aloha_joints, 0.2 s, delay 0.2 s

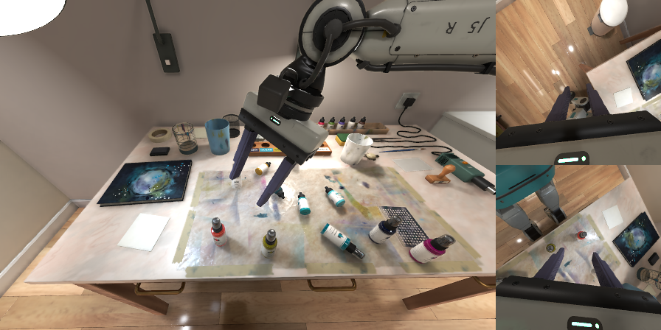R joints 121 31 -101 108 -54 69 -63, 376 -13 202, -4 34 -94, 71 68 21, 70. L joints 58 126 -43 110 116 -97 -118, 221 542 222, 9 -3 -100, 92 -37 9, 40. Torso joints 263. Base. Head -2 42. Camera 153 -3 459, 74 -3 -67, -3 -100 0
[1.019, 2.202, -0.753, 1.920, 2.031, -1.696, -2.053, 0.31, 2.118, 0.540, -1.762, 1.884, -0.949, 1.210, -1.106, 0.54, 0.263, 0.000, 0.000, 0.000, -0.034, 0.732]

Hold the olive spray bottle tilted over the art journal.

[1.036, 2.062, -0.689, 2.043, 2.032, -1.624, -2.095, 0.31, 2.103, 0.734, -1.841, 2.074, -0.966, 1.044, -0.895, 0.54, 0.264, 0.000, 0.000, 0.000, -0.032, 0.731]
